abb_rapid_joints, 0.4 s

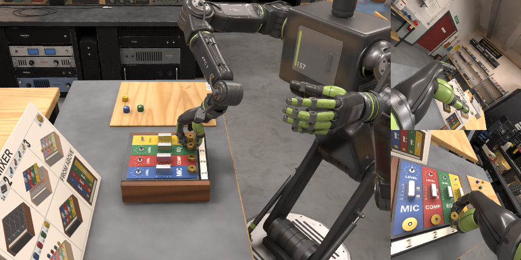R joints 102 11 -116 95 80 -97 150, 477 -90 94, 1 1 -100, 38 -92 -1, 19, tips 14 27 124, 24 60 124, 6 62 124, -10 43 56, -22 42 51. L joints 22 28 19 138 43 -62 92, 470 257 419, 63 -77 9, -76 -64 -13, 96, tips 15 12 123, 21 -106 124, 4 -106 125, -13 -107 122, -28 -104 102. Torso joints 455. Base. Camera 1007 710 782, -47 -69 -55, -83 56 2
T_ROB_R: MoveAbsJ [101.6,11.1,-116.1,95.1,80.4,-96.8,150.0], vmax, fine, tool0;
T_ROB_R: g_MoveTo 18.6;
T_ROB_R: Set_thumb [14.2,27.5,124.2];
T_ROB_R: Set_index [23.9,60.5,124.4];
T_ROB_R: Set_middle [6.3,61.7,124.1];
T_ROB_R: Set_ring [-9.7,42.9,55.8];
T_ROB_R: Set_little [-21.9,42.0,50.9];
T_ROB_L: MoveAbsJ [21.9,27.6,18.9,137.8,42.8,-61.7,91.8], vmax, fine, tool0;
T_ROB_L: g_MoveTo 96.0;
T_ROB_L: Set_thumb [15.0,12.0,123.1];
T_ROB_L: Set_index [21.1,-105.7,124.2];
T_ROB_L: Set_middle [4.0,-106.2,125.3];
T_ROB_L: Set_ring [-12.6,-106.9,121.5];
T_ROB_L: Set_little [-28.2,-104.4,102.2];
Set_torso [455.5];
Set_base [0.0,0.0,0.0];

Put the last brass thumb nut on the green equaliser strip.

T_ROB_R: MoveAbsJ [101.1,10.1,-115.8,93.0,82.4,-98.5,151.8], vmax, fine, tool0;
T_ROB_R: g_MoveTo 32.5;
T_ROB_R: Set_thumb [15.8,21.3,124.4];
T_ROB_R: Set_index [23.8,68.5,125.6];
T_ROB_R: Set_middle [6.3,69.5,125.2];
T_ROB_R: Set_ring [-9.7,41.9,59.8];
T_ROB_R: Set_little [-21.9,41.0,52.9];
T_ROB_L: MoveAbsJ [21.7,27.6,19.2,137.9,42.9,-61.6,91.8], vmax, fine, tool0;
Set_base [0.1,-0.1,0.0];
